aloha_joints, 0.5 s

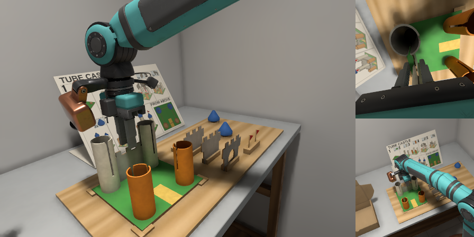R joints -9 2 107 0 71 -73, 657 95 111, 0 0 -100, -99 14 0, 25. Camera 292 397 313, 54 -78 -32, -83 -55 -7
[-0.158, 0.037, 1.864, -0.001, 1.236, -1.276, 0.22]

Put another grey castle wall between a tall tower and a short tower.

[-0.029, -0.053, 1.840, -0.001, 1.351, -1.405, 0.23]
